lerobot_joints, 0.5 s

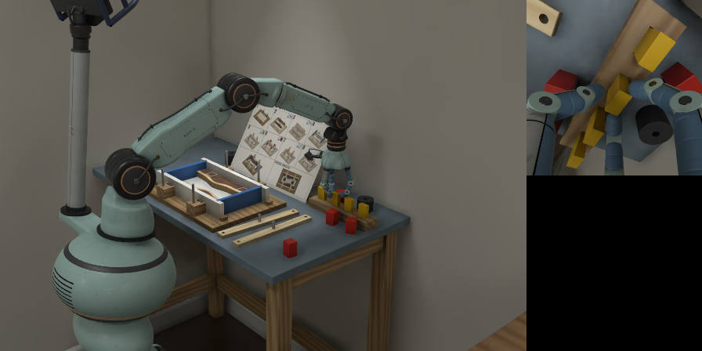R joints 16 46 61 2 64 -16, 604 -177 77, 1 0 -100, 100 -2 1, 31, tips 0 -20 146, 22 12 147, -22 13 147. Torso joints 270. Base. Camera -866 -1520 931, 61 70 -37, 75 -66 0
{"j1.pos": 16.0, "j2.pos": 46.3, "j3.pos": 61.3, "j4.pos": 2.4, "j5.pos": 64.2, "j6.pos": -16.0, "grip.pos": 22, "thumb_x.pos": 0.0, "thumb_y.pos": -19.7, "thumb_z.pos": 146.2, "index_x.pos": 22.1, "index_y.pos": 12.5, "index_z.pos": 147.2, "middle_x.pos": -22.2, "middle_y.pos": 12.8, "middle_z.pos": 147.3, "t1.pos": 269.6, "forward.pos": 0.0, "left.pos": 0.0, "turn_left.pos": 0.0}

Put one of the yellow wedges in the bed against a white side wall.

{"j1.pos": 16.0, "j2.pos": 46.3, "j3.pos": 61.3, "j4.pos": 2.4, "j5.pos": 64.2, "j6.pos": -16.0, "grip.pos": 18, "thumb_x.pos": 0.0, "thumb_y.pos": -12.7, "thumb_z.pos": 146.4, "index_x.pos": 21.2, "index_y.pos": 12.6, "index_z.pos": 146.9, "middle_x.pos": -21.3, "middle_y.pos": 12.9, "middle_z.pos": 147.0, "t1.pos": 269.5, "forward.pos": 0.0, "left.pos": 0.0, "turn_left.pos": 0.0}
